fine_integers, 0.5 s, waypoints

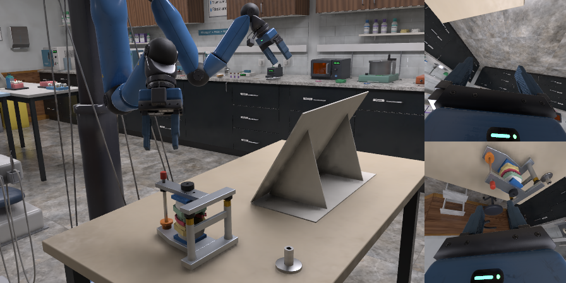R 333 -542 219, 12 -51 -85, 97 23 0, 51. L 550 340 350, 55 14 -82, -57 78 -24, 94. Base. Camera 631 -1333 439, -22 94 -25, 98 21 -4
33319,-54197,21945,16530,20922,-4730,5111,54956,34006,35040,-8696,23863,-749,9400,0,0,0

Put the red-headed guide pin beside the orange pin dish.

33331,-54243,23602,16535,20908,-4727,9400,54972,33989,35032,-8696,23866,-749,9400,3,-4,1
